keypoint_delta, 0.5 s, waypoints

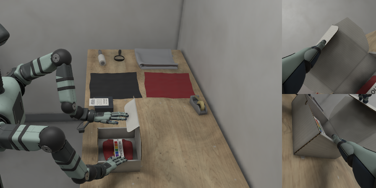R -68 1130 1036, 23 94 26, 58 -35 73, 25, tips 46 87 63, 22 120 82, 4 129 86, -15 124 80. L -63 987 1194, 67 74 -2, -74 67 3, 24, tips 47 -87 62, 22 -119 83, 3 -129 85, -15 -121 82. Base. Camera 2041, 3 55 84, 100 -6 0

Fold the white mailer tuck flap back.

R506474493486499514485503503t500500499m500498501r502488512 L514418503461519500464538501t500500500i501498498m500503502r500502502 B500500500
